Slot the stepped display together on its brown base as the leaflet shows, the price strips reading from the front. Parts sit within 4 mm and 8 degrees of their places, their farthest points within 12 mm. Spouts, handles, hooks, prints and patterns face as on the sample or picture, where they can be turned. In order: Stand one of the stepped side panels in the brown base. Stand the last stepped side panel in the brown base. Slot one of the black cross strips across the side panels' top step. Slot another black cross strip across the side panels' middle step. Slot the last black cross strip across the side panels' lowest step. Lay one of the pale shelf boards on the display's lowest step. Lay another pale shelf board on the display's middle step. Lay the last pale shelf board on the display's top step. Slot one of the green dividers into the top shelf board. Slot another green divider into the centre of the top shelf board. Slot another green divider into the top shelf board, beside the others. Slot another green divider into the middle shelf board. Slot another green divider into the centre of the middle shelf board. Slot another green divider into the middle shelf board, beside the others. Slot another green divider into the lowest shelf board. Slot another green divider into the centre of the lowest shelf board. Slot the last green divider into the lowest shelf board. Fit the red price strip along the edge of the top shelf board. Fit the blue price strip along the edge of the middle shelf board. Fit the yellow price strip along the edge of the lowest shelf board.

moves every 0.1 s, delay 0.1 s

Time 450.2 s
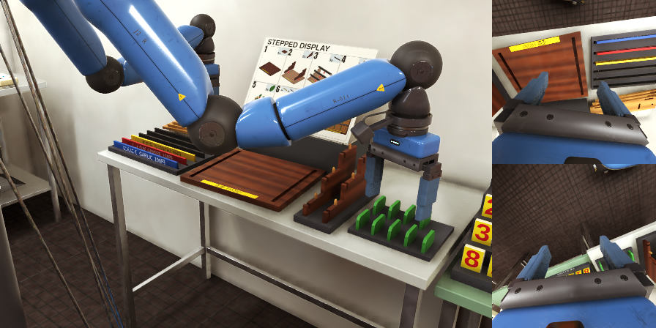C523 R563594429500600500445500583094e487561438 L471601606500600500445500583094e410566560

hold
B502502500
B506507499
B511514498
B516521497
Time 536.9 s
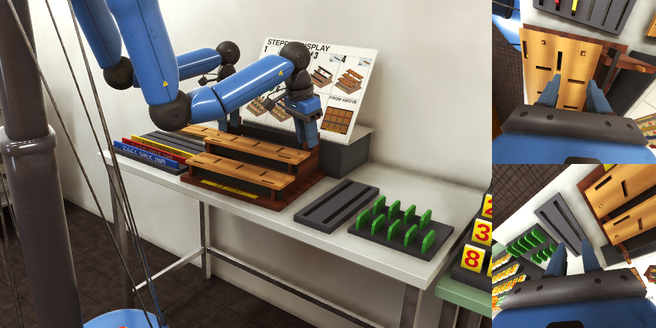C523 R542608544521597512450500587030e458575510 L487618614500600500558500582050e409574600

L472493522500499500500
L465499529
L463502535500499501500
L465504538500498501500
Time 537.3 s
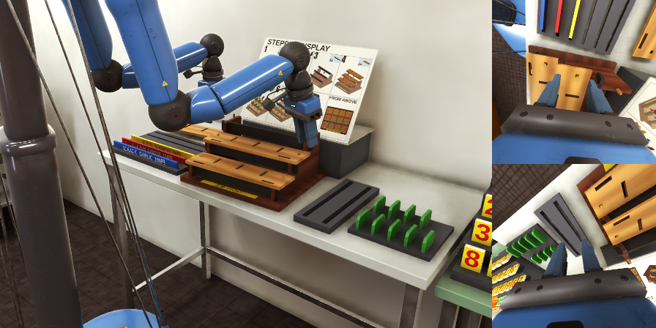C523 R542608544521597512450500587030e458575510 L474617623500600500557500582050e401576600

L471508541
L478511544
L486515547501499500500
L493517549501499500540
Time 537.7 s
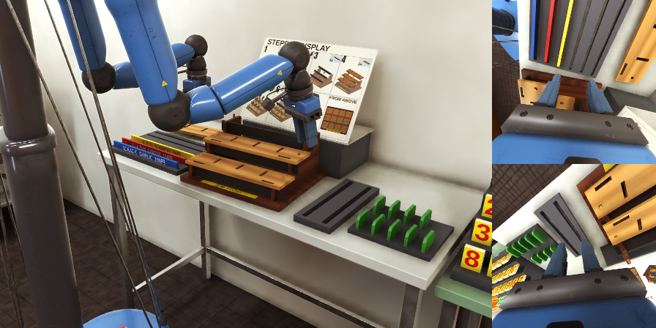C523 R542608544521597512450500587030e458575510 L462621641500600499556500583050e394577601

L498519549501499500540
L503520550501499500540
L504520550501500500540
L505520549501500500540
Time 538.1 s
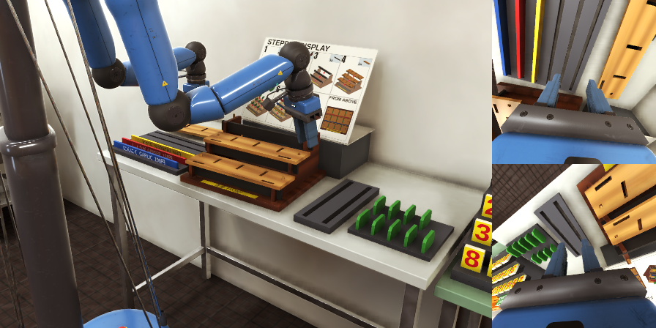C523 R542608544521597512450500587030e458575510 L460630666500600500554500584063e402574611

L505520548501499500531
L505519548
L505518546
L504517542
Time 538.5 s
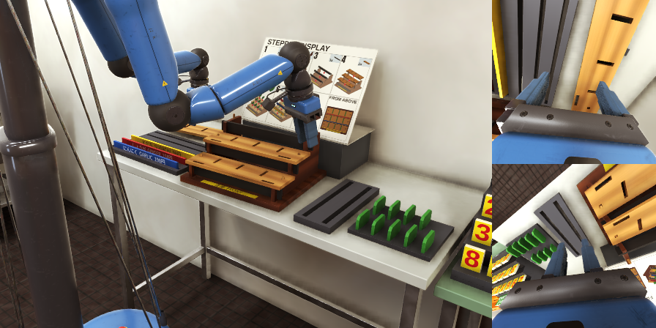C523 R542608544521597512450500587030e458575510 L461638684500600500554500584090e408570622

L504515534
L503513525
L502511515
L501510506
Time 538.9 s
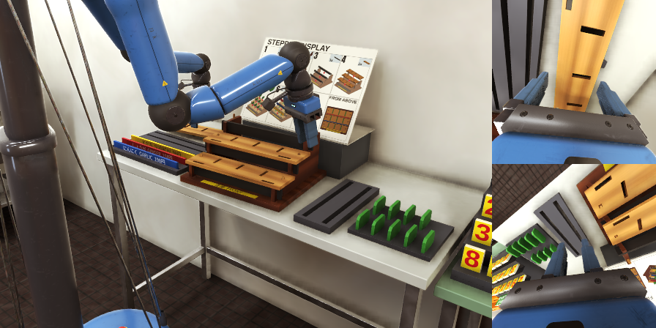C523 R542608544521597512450500587030e458575510 L461646698500600500554500584094e416560637

L501507501
L500504500500499500500
L500502500
L500501500500500500500
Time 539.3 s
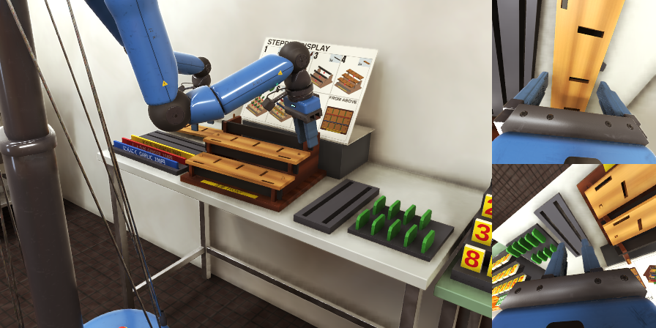C523 R542608544521597512450500587030e458575510 L461648698500600500553500585094e417559639

L500500500
hold
L500500500
L500505500
L500510500
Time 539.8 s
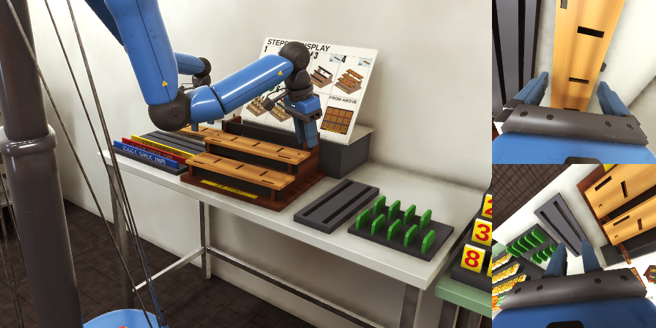C523 R542608544521597512450500587030e458575510 L462649698500600500553500585094e417559639

L500511500
L500509500
L500505501
hold
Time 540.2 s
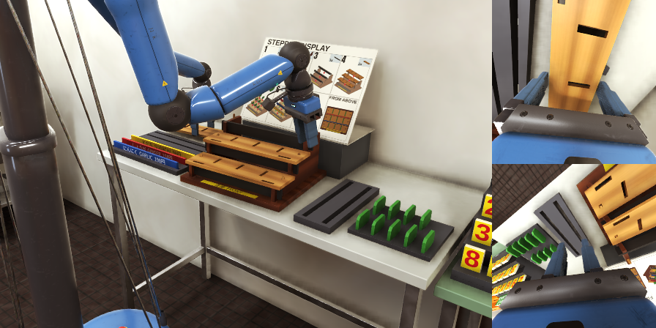C523 R542608544521597512450500587030e458575510 L462653698500600500553500585094e420556642

hold
L500499499500500500460
L500499499500500500460
L500500500500500500460
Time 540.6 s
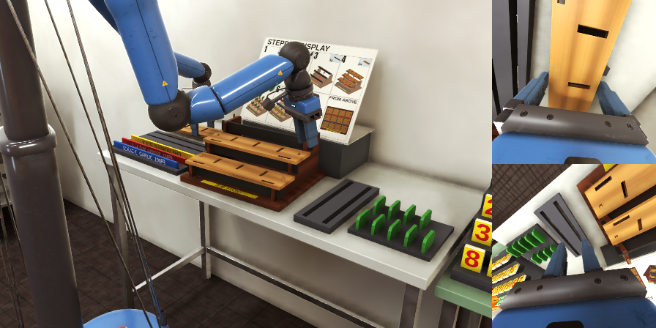C523 R542608544521597512450500587030e458575510 L462653698500600500553500585094e420555642

L500500500
L500500500500500500460
L500500500500500500490
L499498500500500500490
L497491501500500500490
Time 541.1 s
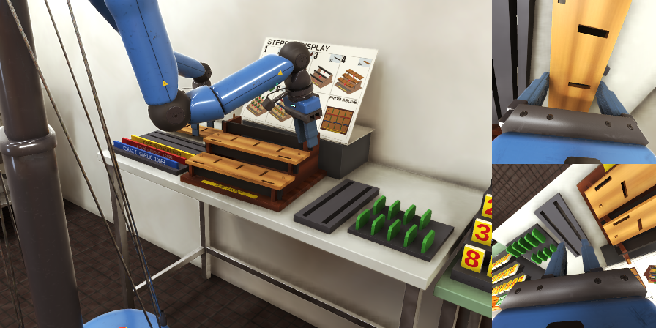C523 R542608544521597512450500587030e458575510 L462653698500600500553500585087e420556642

L495482502
L493475494500501500500
L490470486
L488467478500501500500
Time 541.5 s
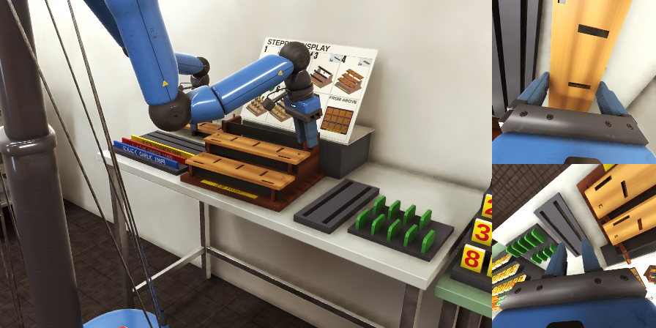C523 R542608544521597512450500587030e458575510 L460646698500600500554500584087e415561637

L487464471500501500500
L486462467500502500500
L486461466
L488462465499502501500
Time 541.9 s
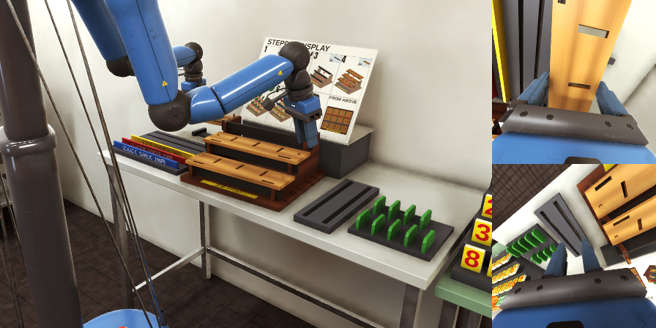C523 R542608544521597512450500587030e458575510 L455631686500600501555499583087e405571622

L491463463
L501468462499501500500
L517477461499501500500
L530487461
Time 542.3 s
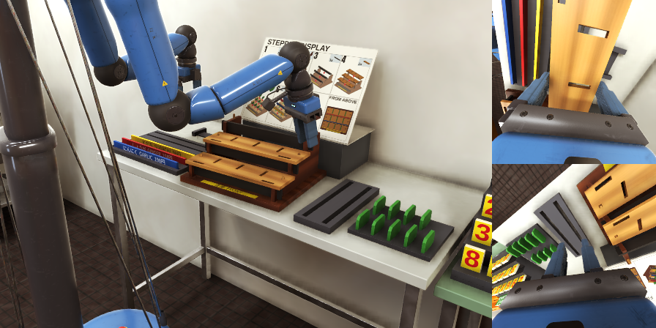C523 R542608544521597512450500587030e458575510 L453613668500600500557499582087e400575611

L539494464
L543499466
L544500467
L544499467
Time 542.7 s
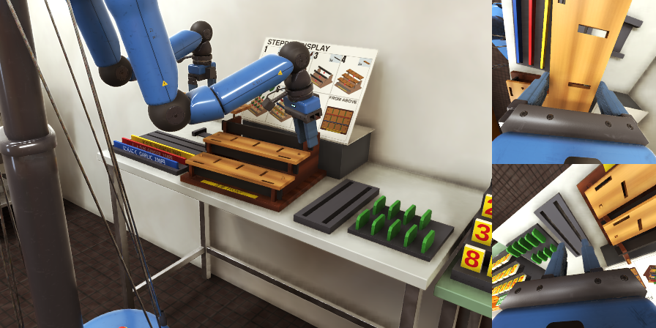C523 R542608544521597512450500587030e458575510 L471611653499600500557500582087e408573610

L543499467
L543499467
L543499467
L543499467
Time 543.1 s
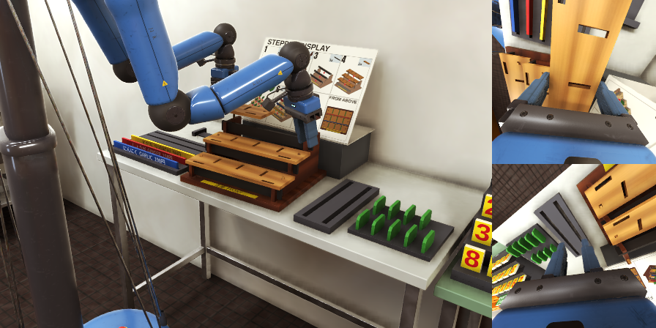C523 R542608544521597512450500587030e458575510 L490611639499600500557500582087e420569609

L543499467
L542499468
L539499469
L534499473
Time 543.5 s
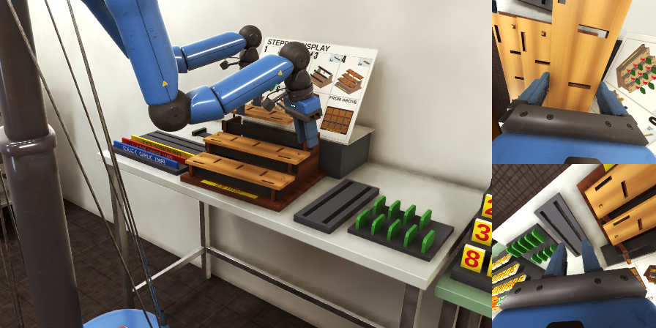C523 R542608544521597512450500587030e458575510 L509611625499600500557501582087e434561606

L528499478
L521501484
L512505491
L505507496
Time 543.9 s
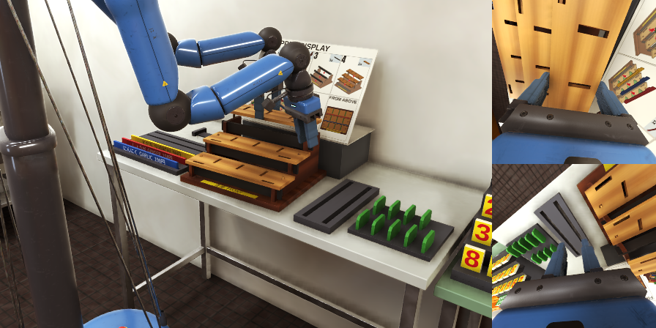C523 R542608544521597512450500587030e458575510 L521612617500600500557500582087e443556604

L501505499
L500502500
hold
L500500500
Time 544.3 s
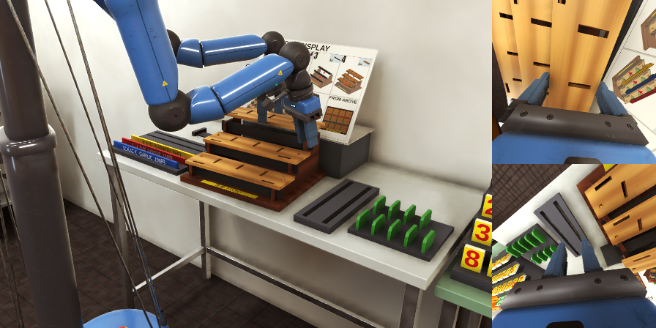C523 R542608544521597512450500587030e458575510 L522614617500600500557500582087e443555604

hold
hold
L499501500
L499503500
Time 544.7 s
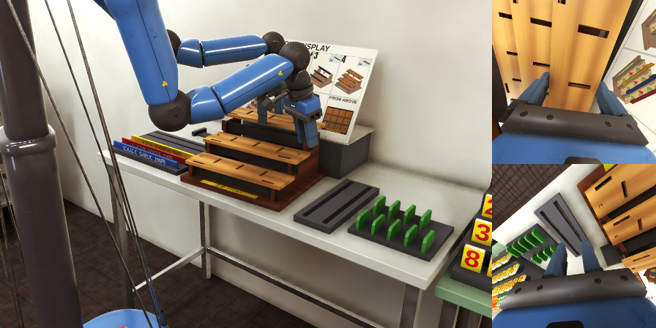C523 R542608544521597512450500587030e458575510 L522615617500600500557500582087e443555604

L500506500
L500507500
L500506500
L500507500
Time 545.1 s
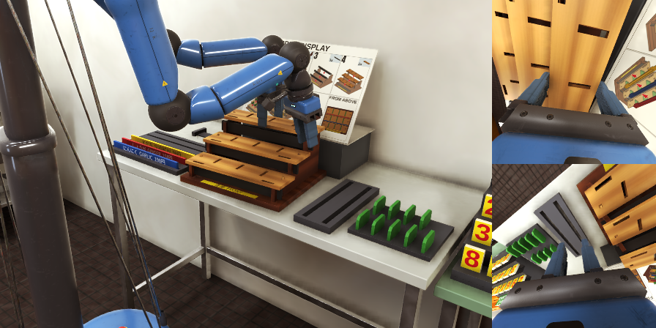C523 R542608544521597512450500587030e458575510 L522618617500600500558500582087e443555604

L500508500
L500508500
L500508500
L499510500
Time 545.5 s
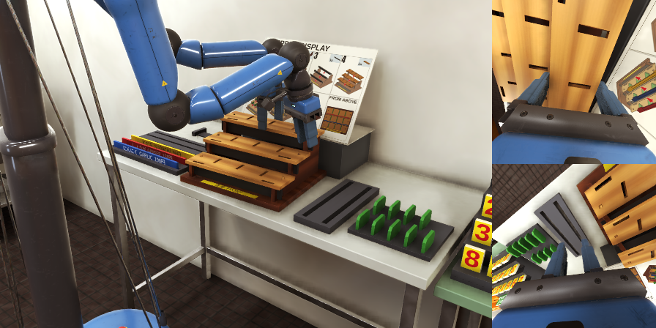C523 R542608544521597512450500587030e458575510 L522620617500600500558500582087e444555604

L499509500
hold
hold
L499505500
L499502500500500501510
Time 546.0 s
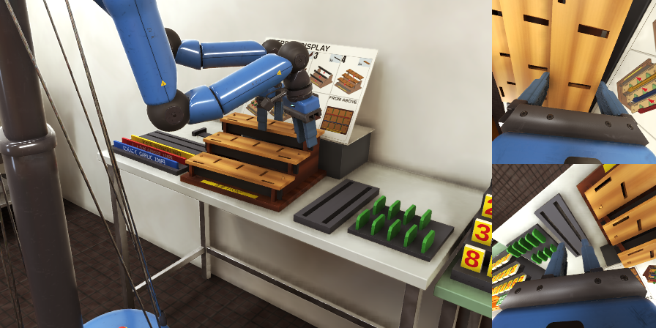C523 R541608544521597512450500587030e458575510 L522620617501600500558500582087e444555604

L499501500
hold
hold
hold
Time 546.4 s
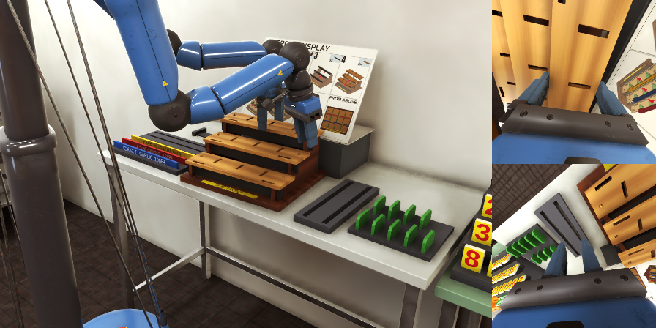C523 R542608544521597512450500587030e458575510 L522620617500600500558500582087e443555604

hold
L500498500
L500491500
L498484502500501500460
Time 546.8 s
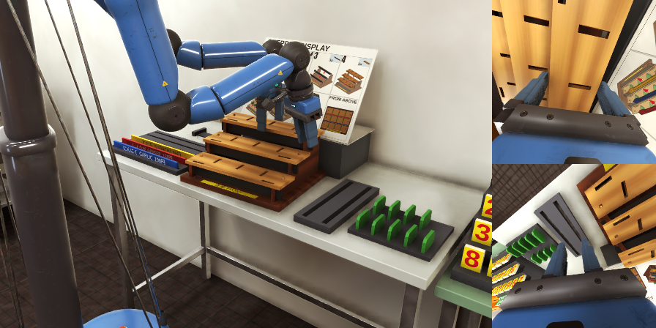C523 R542608544521597512450500587030e458575510 L522620617500600500558500582094e443555604

L491485510500504500460
L484490520500507500460
L477496529500510500500
L472499537500513500460
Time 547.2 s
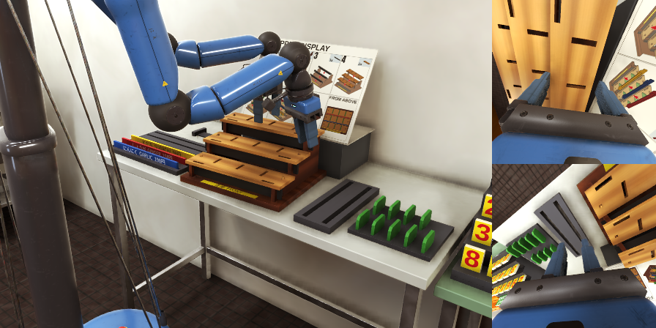C523 R542608544521597512450500587030e458575510 L517614623500600500564500577072e437559607

L469500540500514500461
L468500540500514500500
L469500540501515500500
L469501540501515501500
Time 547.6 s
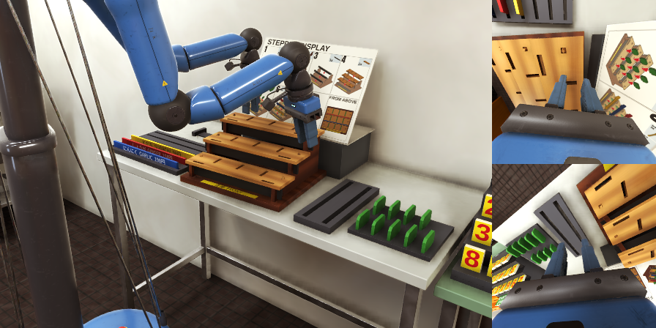C523 R542608544521597512450500587030e458575510 L502614640501600499579500561026e427565612

L469503540500513501500
L469505540500512500500
L470510539501511500500
L470514538501509500500
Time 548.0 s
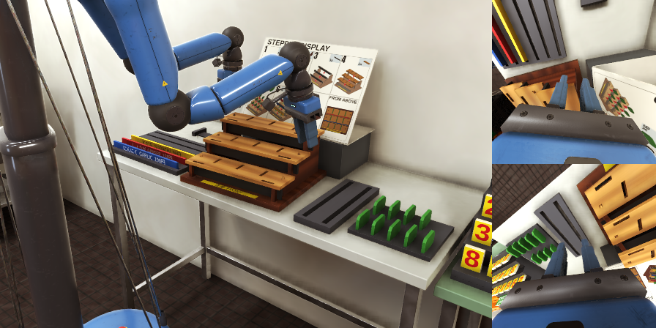C523 R542608544521597512450500587030e458575510 L490616655500600500589500546026e421567616

L471519537500507500500
L473522535500505500500
L476524532
L479525528501501500500
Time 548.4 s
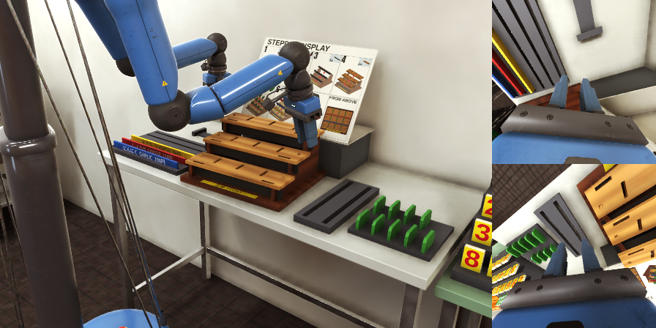C523 R542608544521597512450500587030e458575510 L475625673500600499593500536026e414568621

L482522523
L486518518
L490512512
L494508508
